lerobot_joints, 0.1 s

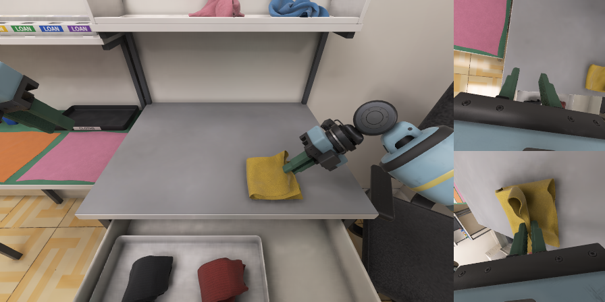R joints 93 42 -48 92 98 -82 40, 574 -165 163, 1 66 -75, 0 -75 -66, 9. L joints 148 70 -89 111 97 -79 43, 542 330 326, 44 -22 -87, -5 -97 22, 36. Torso joints 263. Base. Head 0 42. Camera 240 0 529, 74 0 -67, 0 -100 0
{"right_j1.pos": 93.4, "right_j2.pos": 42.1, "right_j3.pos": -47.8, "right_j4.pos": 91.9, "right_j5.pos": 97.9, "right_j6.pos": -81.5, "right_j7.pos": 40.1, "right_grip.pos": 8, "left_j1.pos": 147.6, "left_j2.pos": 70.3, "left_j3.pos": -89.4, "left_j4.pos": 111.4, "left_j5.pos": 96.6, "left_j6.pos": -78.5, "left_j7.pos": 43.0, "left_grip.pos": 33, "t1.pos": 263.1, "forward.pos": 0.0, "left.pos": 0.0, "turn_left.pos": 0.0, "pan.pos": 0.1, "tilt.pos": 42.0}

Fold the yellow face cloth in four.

{"right_j1.pos": 92.7, "right_j2.pos": 42.5, "right_j3.pos": -47.6, "right_j4.pos": 91.3, "right_j5.pos": 98.0, "right_j6.pos": -81.4, "right_j7.pos": 38.8, "right_grip.pos": 4, "left_j1.pos": 147.6, "left_j2.pos": 70.3, "left_j3.pos": -89.4, "left_j4.pos": 111.3, "left_j5.pos": 96.6, "left_j6.pos": -78.5, "left_j7.pos": 43.1, "left_grip.pos": 33, "t1.pos": 263.1, "forward.pos": 0.1, "left.pos": 0.0, "turn_left.pos": 0.0, "pan.pos": 0.1, "tilt.pos": 41.9}
